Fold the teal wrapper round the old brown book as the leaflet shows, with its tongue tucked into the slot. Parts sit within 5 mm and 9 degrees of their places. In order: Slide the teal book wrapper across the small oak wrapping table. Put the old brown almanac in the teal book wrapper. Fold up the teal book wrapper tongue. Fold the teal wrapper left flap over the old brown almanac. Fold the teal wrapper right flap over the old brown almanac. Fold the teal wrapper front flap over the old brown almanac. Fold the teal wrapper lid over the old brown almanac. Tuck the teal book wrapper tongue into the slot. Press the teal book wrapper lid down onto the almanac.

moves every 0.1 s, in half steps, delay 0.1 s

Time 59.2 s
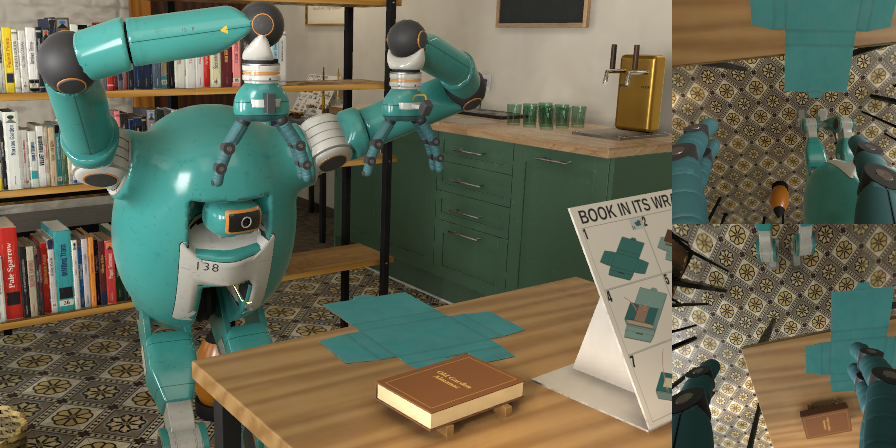C513 R473553569500600500592500539126t500425646i512574647m488574647e400509564 L536556625500600499409500459126t500575645i512426647m488426647e573525686

hold
B502500505
B508499517
B516498534
B524498549
B530498560
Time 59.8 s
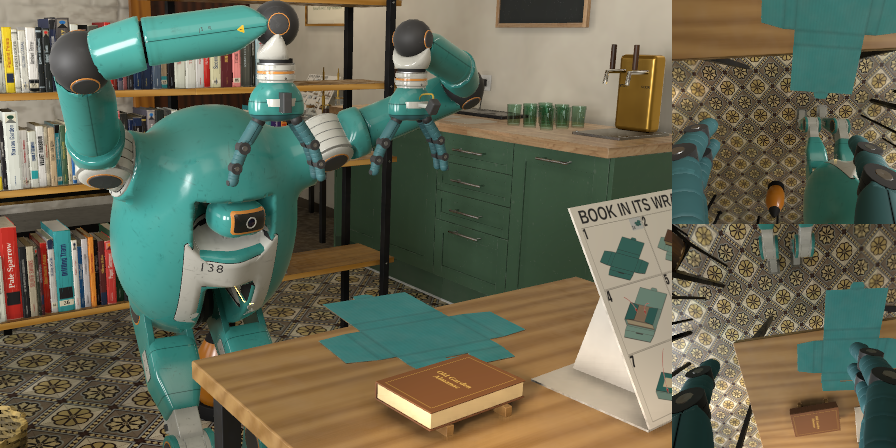C513 R482552568500600500589500545126t500425646i512574647m488574647e407508559 L540556628500600499412500453126t500575645i512426647m488426647e573525689

B532498567
B532498568
B531498564
B527498556
B521498544
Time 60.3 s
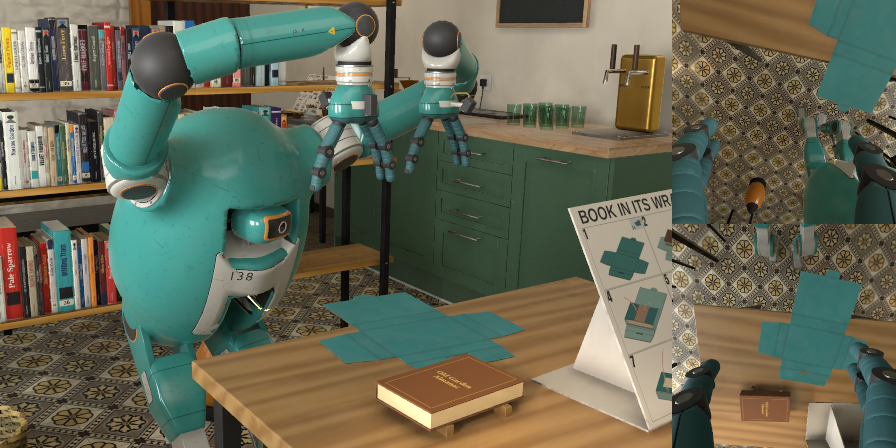C513 R513553566500600500576500565126t500425646i512574647m488574647e442509540 L555556639500600499425499433126t500575645i512426647m488426647e572525706

B513499528
B505499512
hold
hold
hold
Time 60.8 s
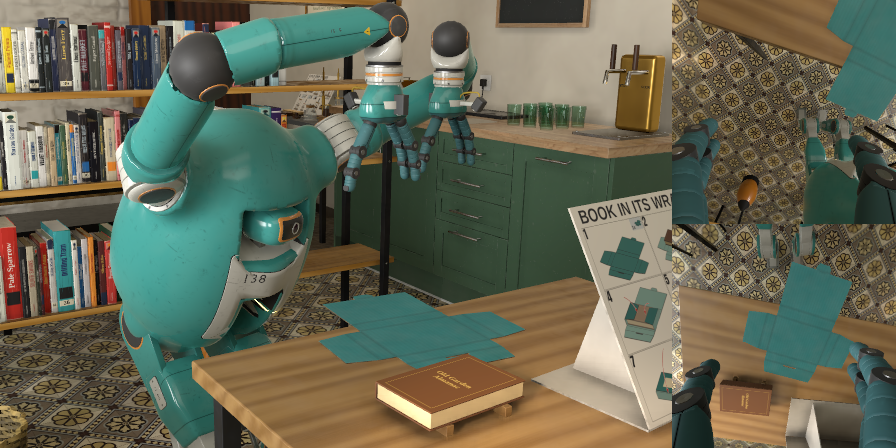C513 R521552567500600500571500571126t500425646i512574647m488574647e456509535 L558556643500600499430500428126t500575645i512426647m488426647e570525712

hold
hold
hold
R509522468500522500500 L490522461500466500500
R521544433500544500500 L482544422500430500500
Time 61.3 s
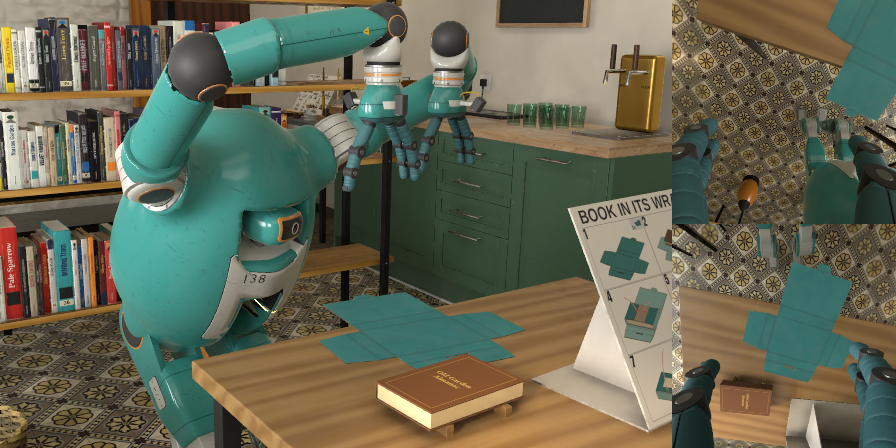C513 R522554565500600500575500566126t500425646i512574647m488574647e456509534 L557558640500600499438499422126t500575645i512426647m488426647e571523710

R525554416500554500500 L480554403500414500500
R523552418500558500500 L480552403500410500500
R523550423500560500500e499520487 L480552408500408500500
R524550422500560500500e502518490 L478552410500404500500
R525550419499560499500 L478552407499400499500
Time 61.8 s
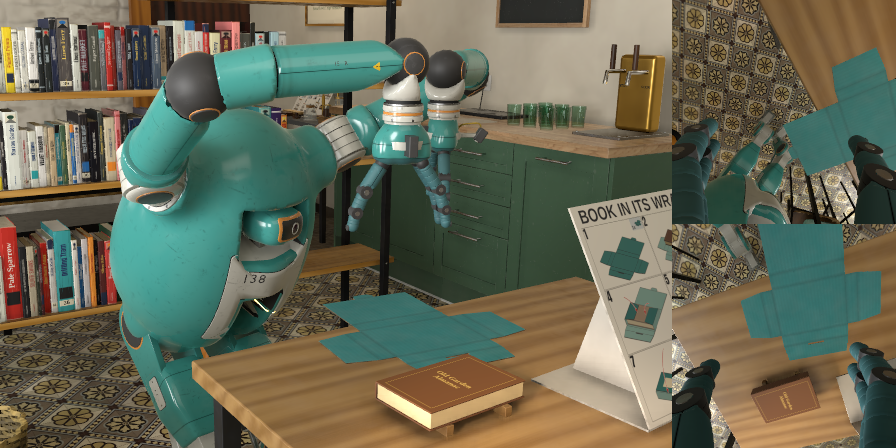C513 R528567546499600500597501524126t500425646i512574647m488574647e455515530 L553571617500600501507501400126t500575645i512426647m488426647e575517690

R523552421499562499500 L479552404499400499500
R524552422499562499500 L480552405499400501500
R524552422500562500500 L480552405497400500500
R524552422500562500500e524528500 L478552407499400499500e476494401
R523552421499562499500 L478554407500402500500e468494400
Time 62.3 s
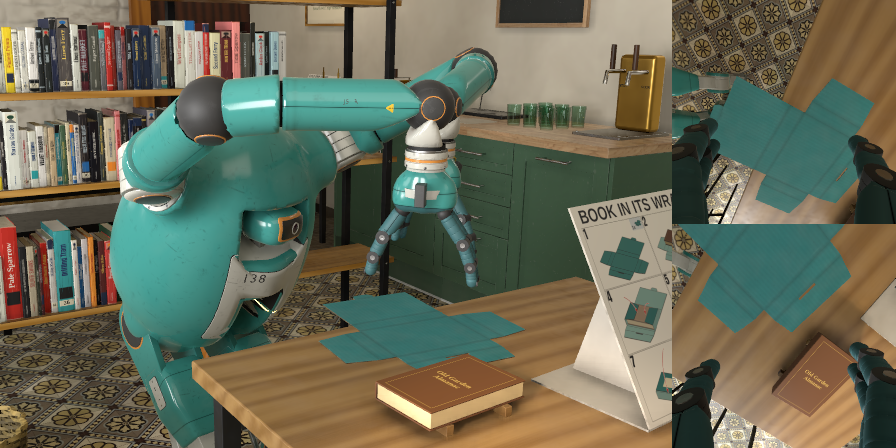C513 R534581524499600501594501466126t500425646i512574647m488574647e459523528 L547585591500600501584500446126t500575645i512426647m488426647e574514663

R524550422499560499500 L480552405500404500500e465502403
R524550422500556500500 L481552407499408499500e464514406
R523550423500552500500 L481550410499414499500e461520411
R523548429499548499500 L482548417499422499500
R514532453497532500500 L488530444499450499500
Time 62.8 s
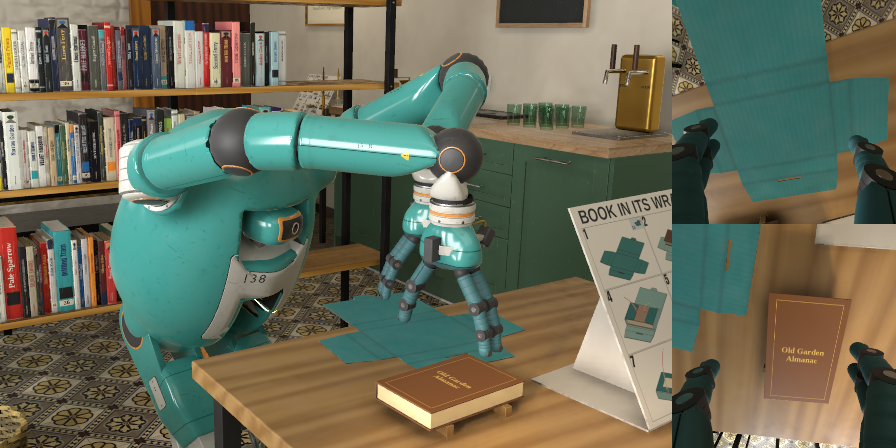C513 R540594503500600501564501423126t500425646i512574647m488574647e470534530 L542599566500600501596500527126t500575645i512426647m488426647e564516636

L496510477497480500500
hold
L500500503
hold
hold
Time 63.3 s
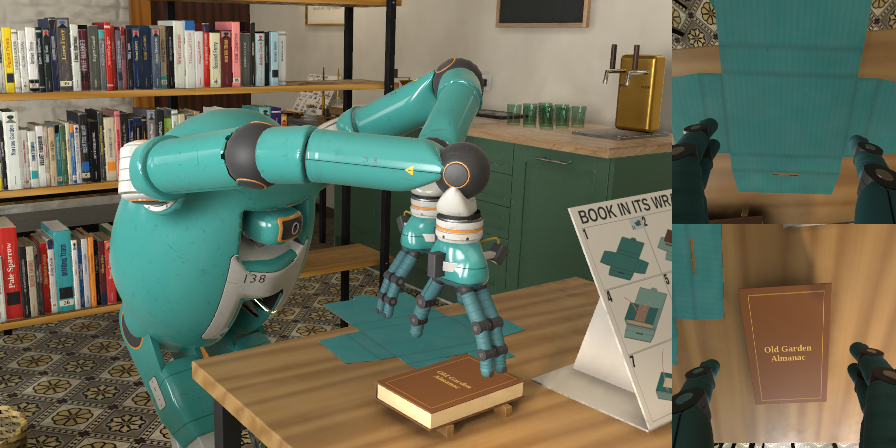C513 R542597499500600500556500417126t500425646i512574647m488574647e475539532 L540602561500600499591500542126t500575645i512426647m488426647e561519629

R504522496t500502500i500499500m500499500 L507524499500498500500
R507544496500498500500t500508503i500494502m500494502 L513548497
R506554498t500503500i500497500m500497500 L511554498501498501500
R503546497t500508502i500494502m500494502 L504542499
R500534500t500517503i500487503m500487503 L499528499
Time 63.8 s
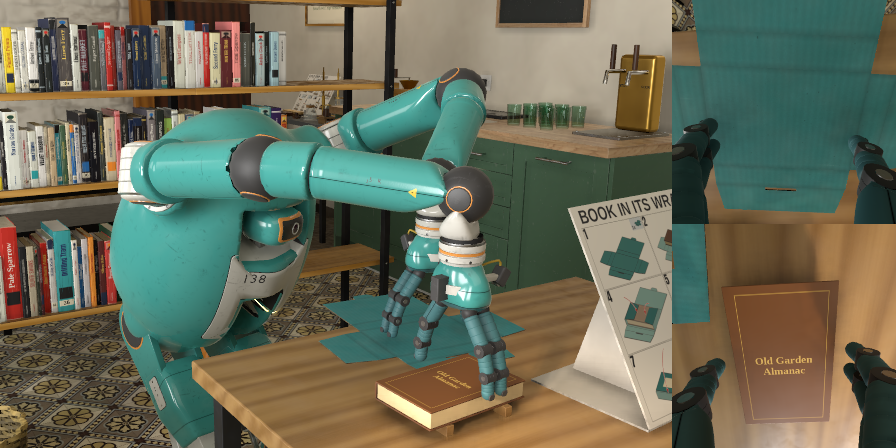C513 R543607498500600500557500418121t500431647i512569648m488569648e477545532 L543612561499600500590500543126t500575645i512426647m488426647e562524627

R501522501t500501500i500499500m500499500 L500518500
R500510500t500507501i500494501m500494501 L500508500
R500506500t500489496i500508497m500508497
Rt500491497i500506498m500506498 L501504501500500500500
hold
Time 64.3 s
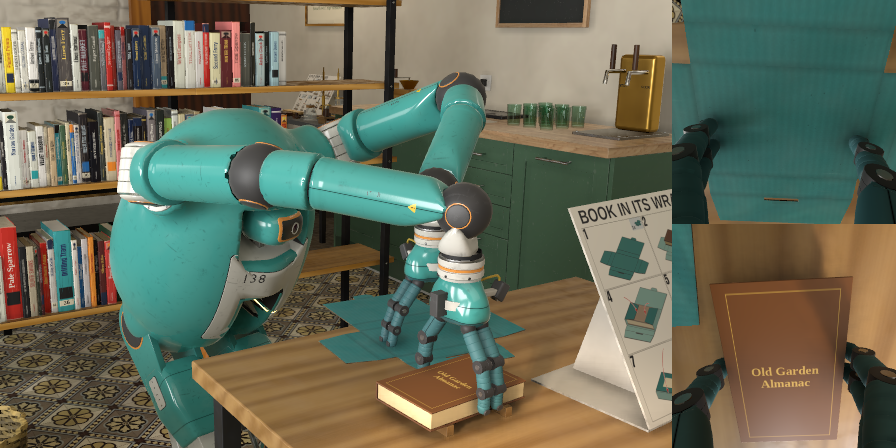C513 R543610498500600500557500418115t500434647i512566648m488566648e476546532 L542614561500600500590500543126t500576645i512426647m488426647e562525626

Rt500503499i500498499m500499499
Rt500508500i500490499m500490499 L506506500500496500500
Ri500489500m500489500 L511506498500492500500
Ri500496500m500496500 L521506497501486501500
Rt500499500 L530506495501478501500t500499500
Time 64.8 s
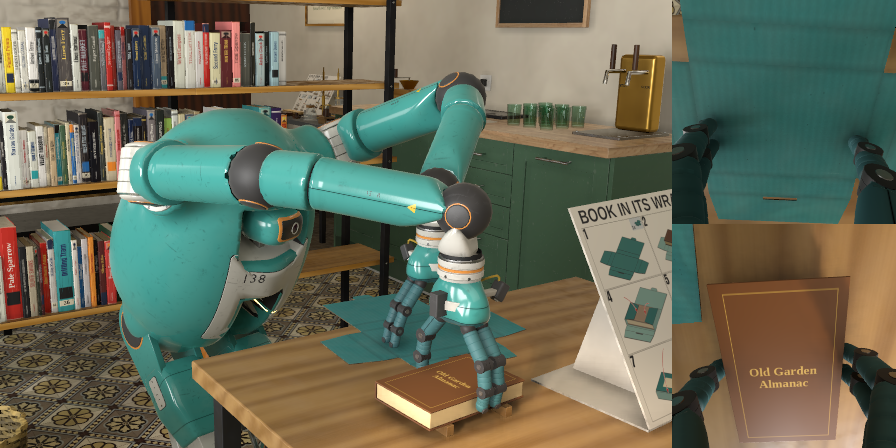C513 R543610498500600500557500418108t500436646i512561647m488561647e476546532 L544614560500600500588500547126t500575645i512425646m488425646e562525626

Rt500509502i500492501m500492501 L537508494500472500500
Rt500521503i500482502m500482502 L541508495500470500500m500502501
Rt500531502i500475501m500475501 L539506495500472500500i500502501
R501498499 L536508495501476501500t500500501
R500492500t500531500i500474500m500474500 L527508497501482501500
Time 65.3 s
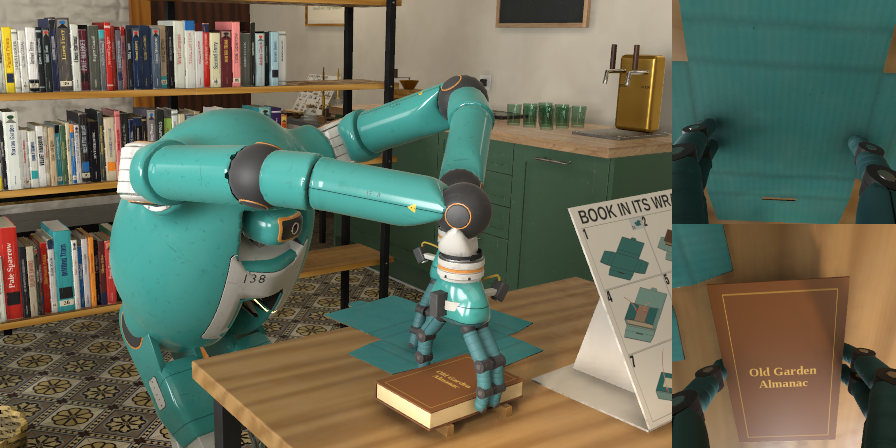C513 R543610498500600500557500418104t500438647i512559647m488559647e476546532 L553614558500600500575500566126t500575645i512425646m488425646e563527627

R500480500 L518508500500488500500m500503501
R501460499 L511508501
R501446499t500530500m500475500 L507504502i500502501
R503438500t500529501i500477501m500477501 L504488502500498500500t500499500
R500442500t500527501i500478501m500478501 L504468502
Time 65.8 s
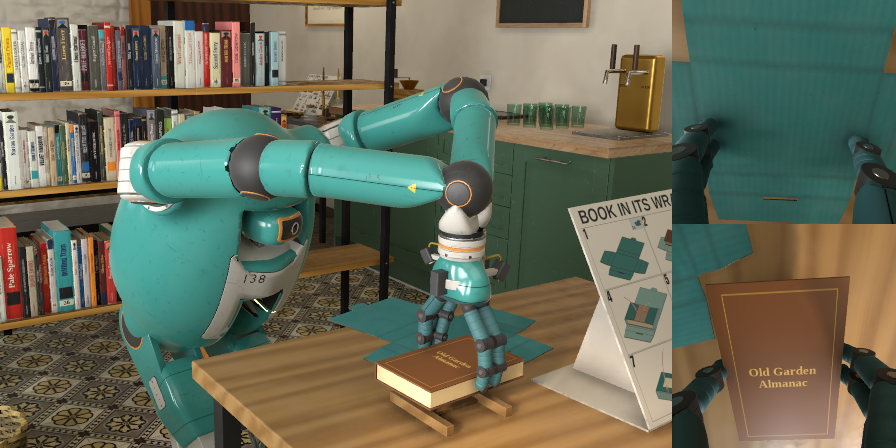C513 R543601498500600500557500418104t500438646i512559647m488559647e477543533 L556613558500600500570500572126t500575646i512426647m488426647e563527627

R500462500t500526501i500479501m500480501 L500436500i500501500
Rt500524501i500480501 L500422500i500499500m500499500
Ri500481501m500481501 L500446500i500499499
Rt500523502m500482501 L500480500
Rt500522502i500482501 Lt500501500
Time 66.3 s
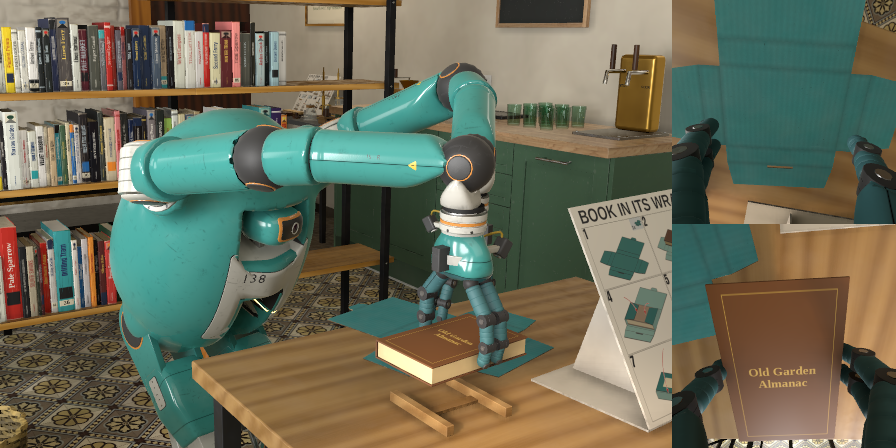C513 R543595498500600500557500418104t500437646i512559647m488559647e478540534 L556599558500600500569500572126t500574646i512427647m488426647e563521630

Rm500483501 Li500499500
R500498508i500483501 L500500506500500503500t500496500i500504500m500504500
R503500540500498500500t500521502 L505492539496496520500t500488500i500512500m500512500
R507502571500494500500 L513482574494492538500
R509502591500492500500e474460491 L516476596490490549500t500491499i500511499m500510499
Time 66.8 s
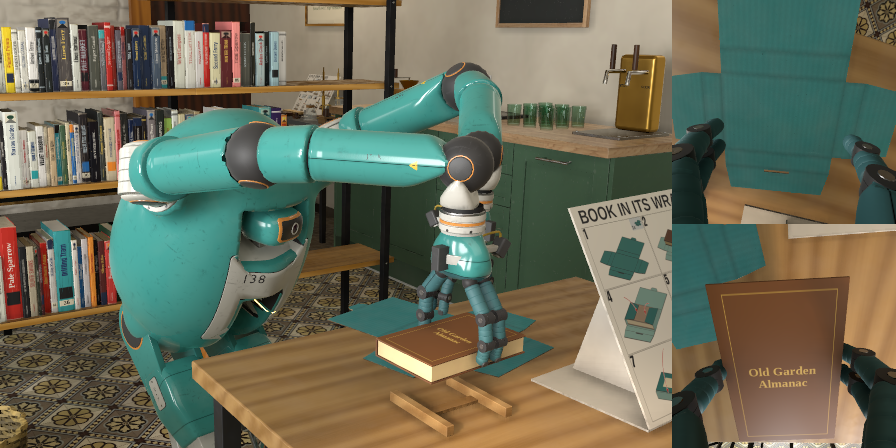C513 R543595503500600500558500419104t500437646i512559647m488559647e475539533 L556598563491600498567508573116t500567646i512435647m488434647e565521634

R510502595500494500500e484460501 L516476599487490554500t500493499i500504499m500503499e563524631
R507502595500494500500e493472504 L514476597485488556500t500494500i500505500m500504500
R509502594500494500500e500478508 L514476597485488556500t500500501m500502500
R509506594501492501500e506484513 L513478598487490554500t500495502i500511501m500510501
R509504597501492501500e512486516 L514478594487490549500t500499500i500501500m500503500
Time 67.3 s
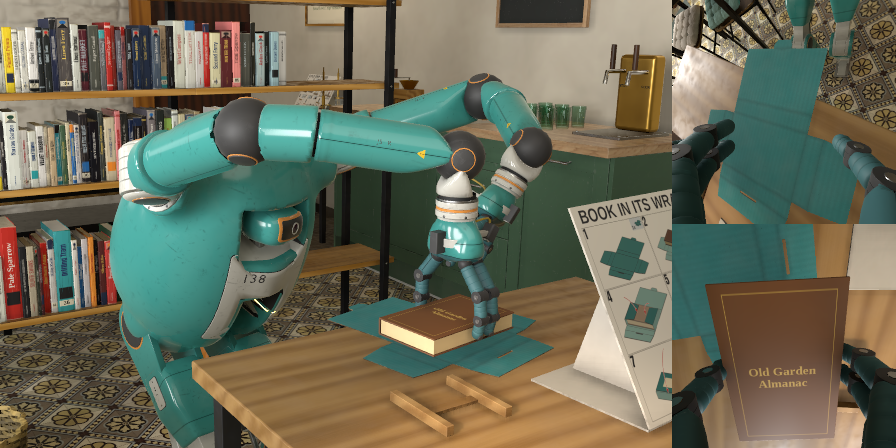C513 R546597531500600499564500423104t500437646i512559647m488559647e472530533 L559591592442579481543550575098t500559647i512445647m488443647e582530676

R507504595501492501500e517488519 L509486561491494532500t500494500i500505500m500505500
R509502594500492500500e520488522 L502494523t500500499i500496500m500498500
R510508590500494500500e523492525 Lt500501499
R514516582501494501500e529498530 Lm500497500
R522532564501494501500
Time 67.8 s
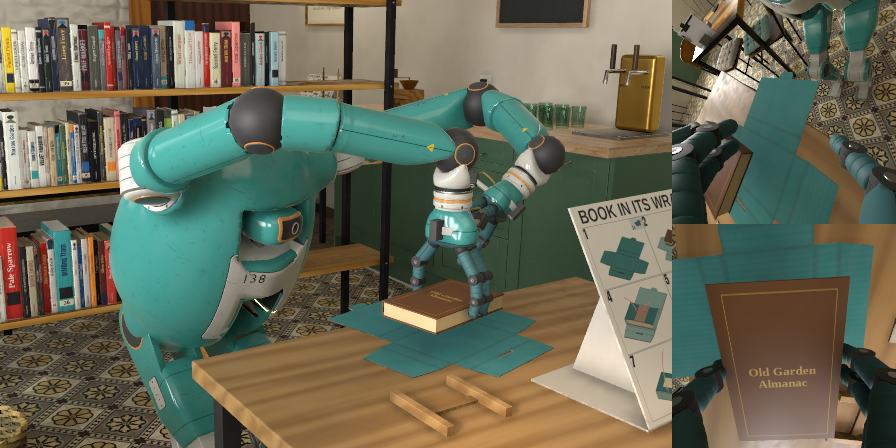C513 R548599554499600499568500427104t500437646i512559647m488559647e476527538 L560589599432569476534558574095t500556646i512445647m488445647e582533685

R529546541501494499500
R522536518501496499500
hold
R500498500
hold
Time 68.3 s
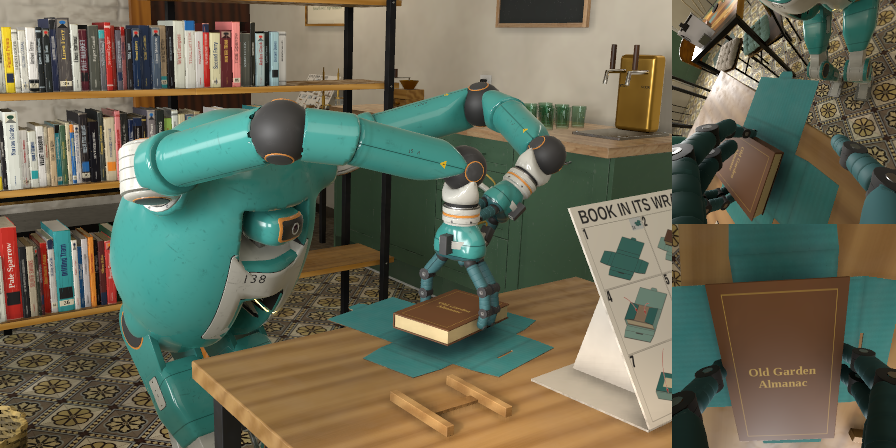C513 R553606562500600500571500429104t500437646i512559647m488559647e483532543 L560589599432569476534558574096t500557646i512444647m488444647e582533685

R500500500
R504512499499500501500
R509526498
R506528498
R501520499
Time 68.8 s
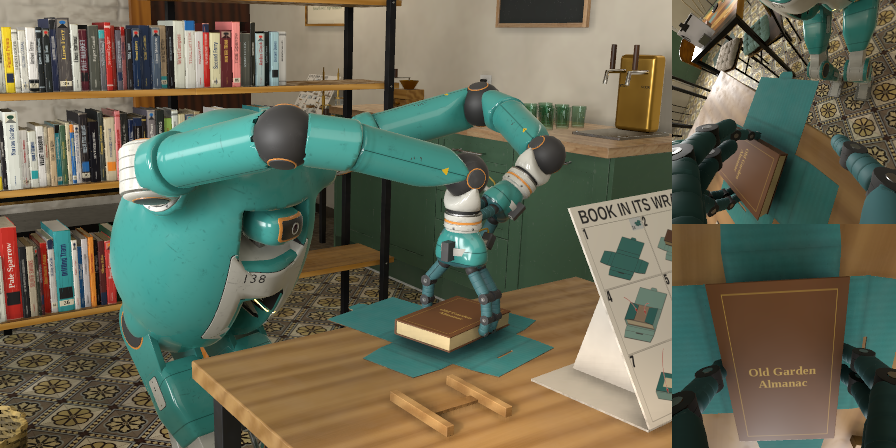C513 R554610561499600499571500429104t500437646i512559647m488559647e484534543 L560589599432569476534558574096t500557646i512444647m488444647e582533685

R500512500
R500510503
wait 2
R500500500t500517502i500486501m500487501
Rt500506501i500495501m500495501
R500498500t500499500i500501500m500501500
R500494500t500498500i500502500m500502500
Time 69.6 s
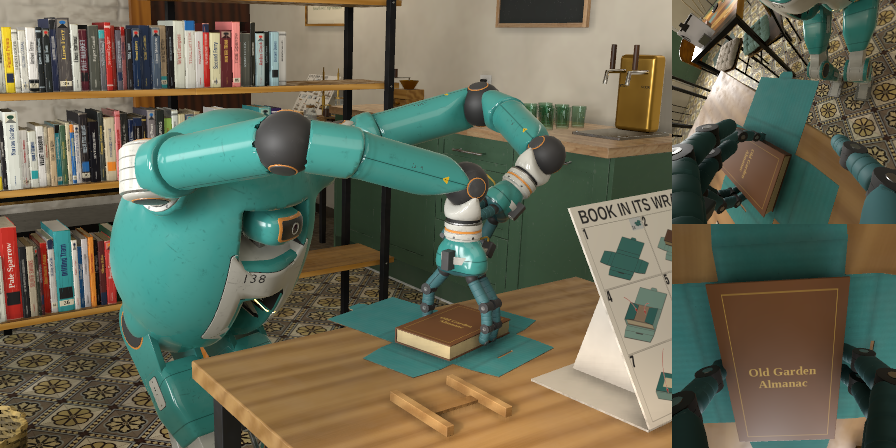C513 R554613561499600499571500429105t500437646i512559647m488559647e485536543 L560589599432569476534558574096t500557646i512444647m488444647e582533685

R500488500t500497500i500503500m500503500
R500478500t500496500i500504500m500504500
R500458500t500496500i500505500m500505500e497476505
R500442500t500498500i500504500m500504500e494466508
R500456500
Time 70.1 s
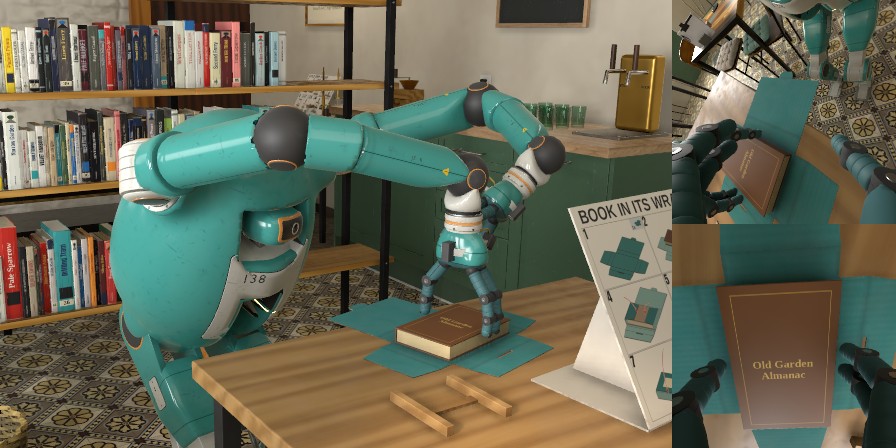C513 R554608561499600499571500429116t500431646i512565647m488565647e484533544 L560589599432569476534558574096t500557646i512444647m488444647e582533685

Ri500501500m500501500
hold
hold
R473494527502470490500t500505500i500496500m500496500
R444486555504440480500t500512500i500489500m500489500
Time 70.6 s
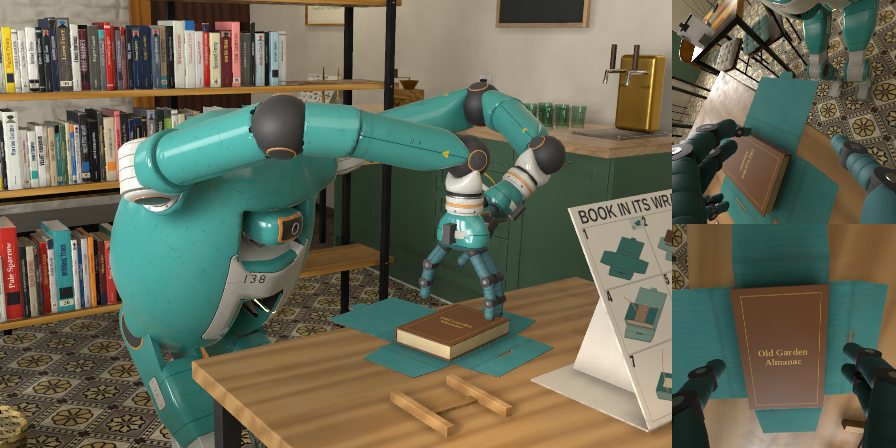C513 R554602561499600499571500429119t500431646i512567647m488567647e483530544 L560589599432569476534558574096t500557646i512444647m488444647e582533685

R431480567506428473500t500507501i500496501m500496501e431466449
R429482568506426473500t500498500i500499500m500500499
R431484570506424473500t500499500i500496500m500496500
R431488572506422473500i500497499m500497499
R435492577506422473500t500504500i500497500m500496500e455508468
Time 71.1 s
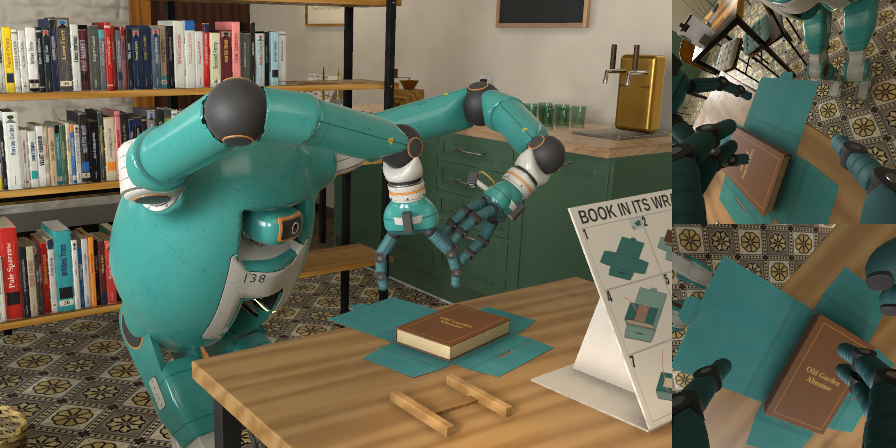C513 R538598578519598509597482485107t500437646i512560647m488561647e467524532 L560589600432569476534558574096t500557646i512444647m488444647e582533685

R440496580506422473500t500505500i500498500m500498500e467512475
R447504585506424473500e483520481
R452512588507424475500t500505500i500495500m500495500e499528487
R458524583506430476500t500516501i500487501m500486501
R465538572505440479500t500499500i500499500m500499500
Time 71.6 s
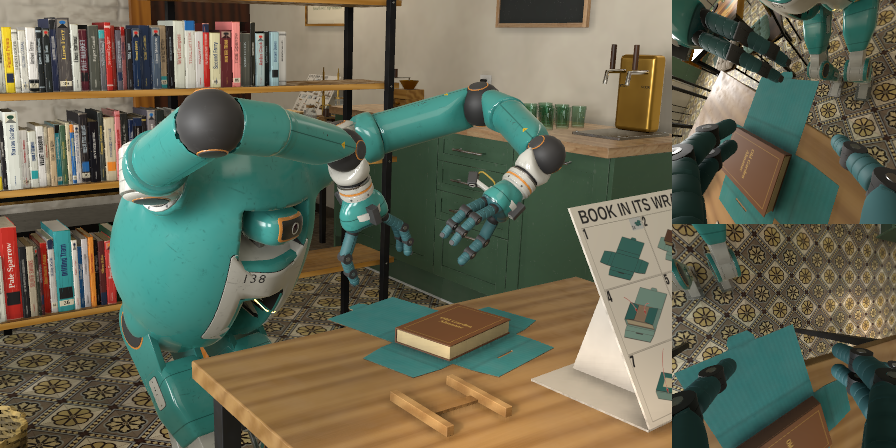C513 R521599603528589535572456554093t500444646i512554647m488554647e461530526 L560589599432569476534558574096t500557646i512444647m488444647e582533685

R477538547505462488500t500496499i500504500m500504500
R492534518i500507499 L499500499
R500528503500498500500 L476506476
R501524499500500500500 L448512447
R500516497 L433514431
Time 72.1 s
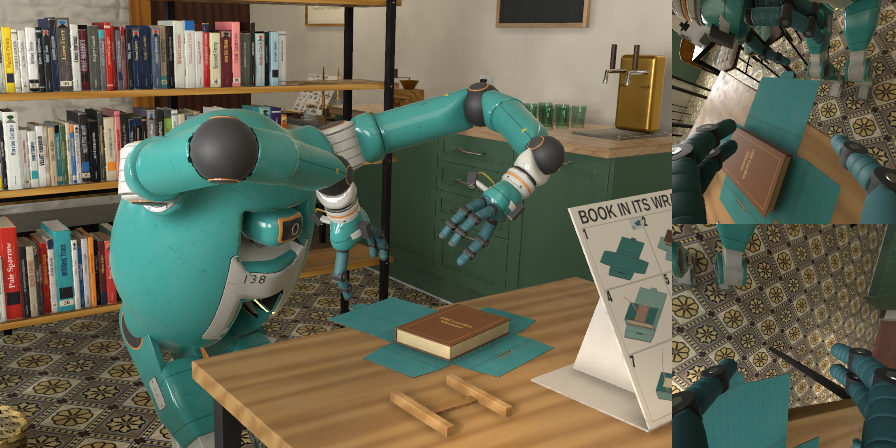C513 R517607612526587543554450568095t500443645i512556647m488555647e465537525 L557590596432569476534558574096t500557646i512444647m488444647e583533680

L431514428
L430516431
L430518431e493498429
L436528434e490504426
L443542439e490516429
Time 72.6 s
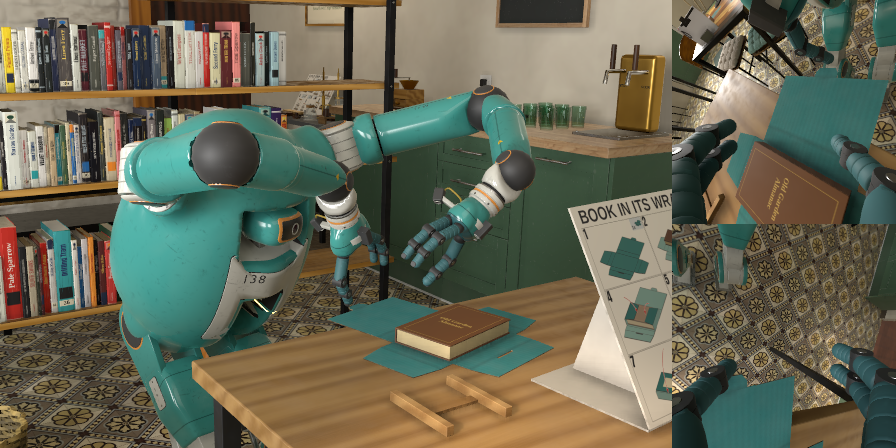C513 R517609612526586543554450568096t500443645i512556647m488556647e465538525 L540594579432569477534558574096t500557646i512444647m488444647e582533665

L463536461e493516453
L484514485
hold
hold
L503518503
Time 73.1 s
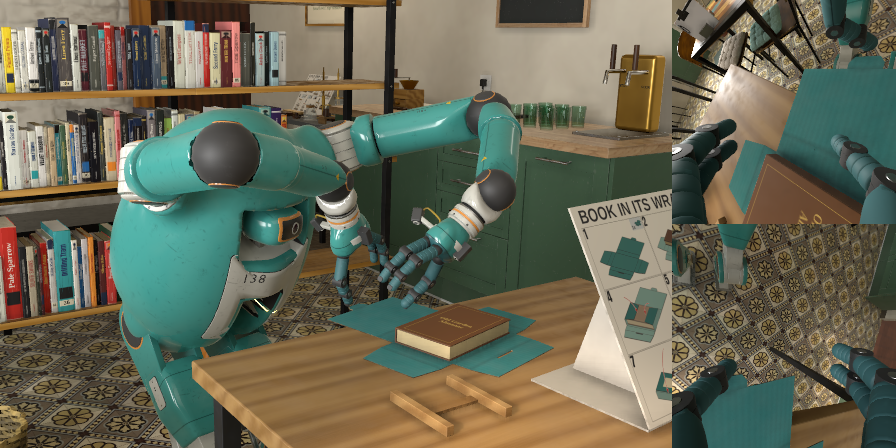C513 R517609612526586543554450568096t500443645i512556647m488556647e465538525 L531600570432569477534558574096t500557646i512444647m488444647e581536654

R503500497 L502536506500502500500
R506500495 L501534504
R507498493 L501522501
R509498492 L500512500
R509498489
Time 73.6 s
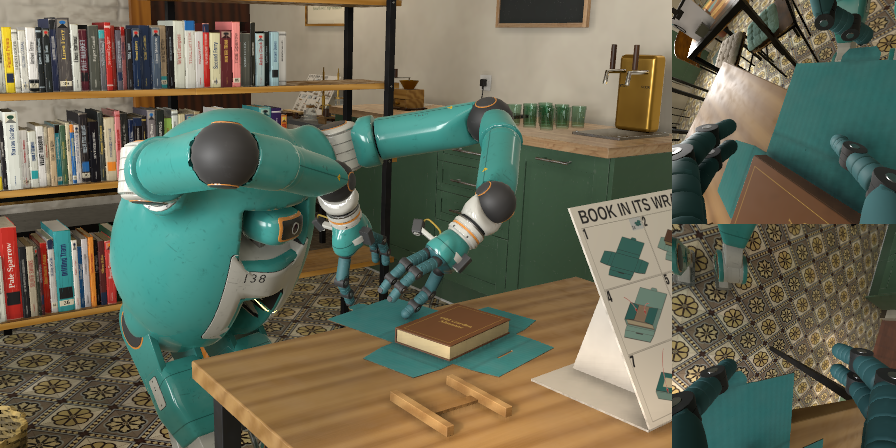C513 R518609611526586543554450568096t500443645i512556647m488556647e464538525 L532605571432569477534558574095t500556645i512444647m488444647e581539654

R508496491
R505492493 Lt500503500
R506486495 Lt500504500
R509484492
R512484487 Lt500505500
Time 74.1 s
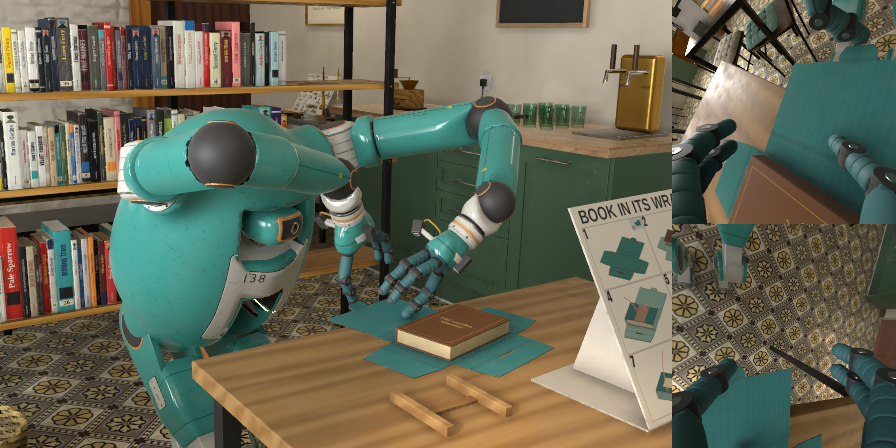C513 R519606610526586543554450567096t500443645i512556647m488556647e463537524 L532606571432570478535557574093t500554645i512444647m488444647e581538653

R515486484499498499500 Lt500505500
R518494484 Lt500506500
R516502485
R511508488e499502499 Lt500506500
R508510491
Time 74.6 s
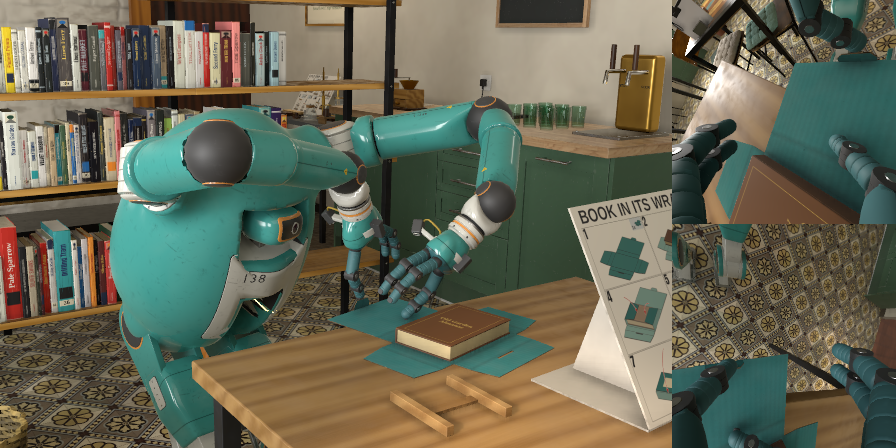C513 R523605606526586543554450568095t500443645i512556647m488556647e462538524 L532606571432570478535557574094t500555646i512444647m488444647e581538653

R507512493 Lt500507499
R504516496
R503514497
R503510497 L501506501t500507499
L508478509t500508499
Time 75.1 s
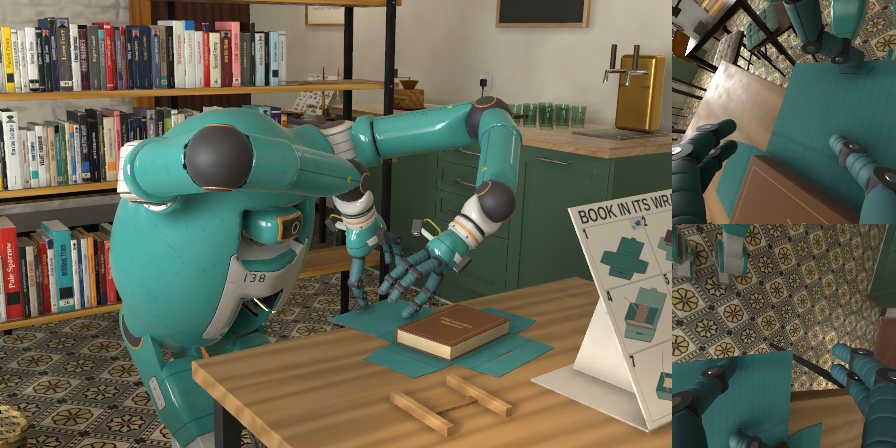C513 R524607605526586543554450568095t500443645i512556647m488556647e463539524 L532606570432570478535557574095t500556646i512444647m488444647e581538653

R501502499 L520448517
R501484501t500498500 L537434515493498501500t500501500
R496466498 L553444512490498501500t500496501
R485458474506498495500 L571464504487496501500t500495501
R472460445510496491500t500501500 L579482499484496501500t500496500
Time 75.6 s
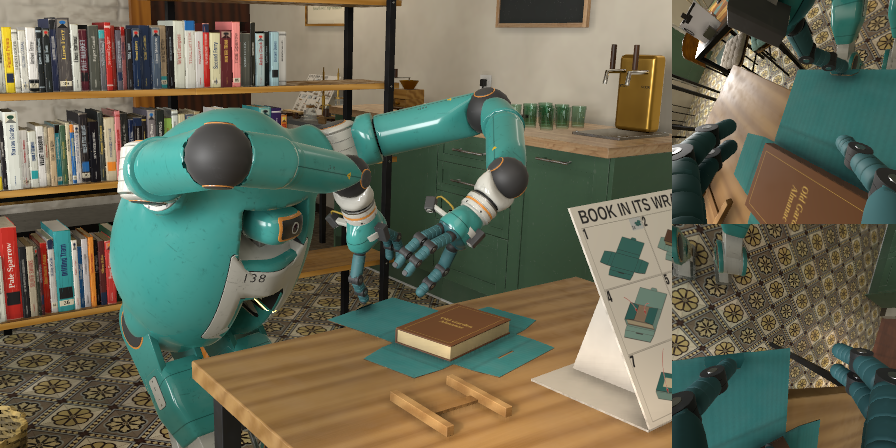C513 R524604605526586543554450568096t500443645i512556647m488556647e462538524 L539594574432569474534561572100t500561645i512444647m488444647e582534661

R462472421515496487500t500501500e382516452 L581492495483496499500
R457482410516494485500e372528459 L583494493483496499500t500499500
R456488405516494485500e367534468 L584498495483496499500
R459490406515494484500 L578504495484496501500
R465494403511496482500 L555536499490498501500
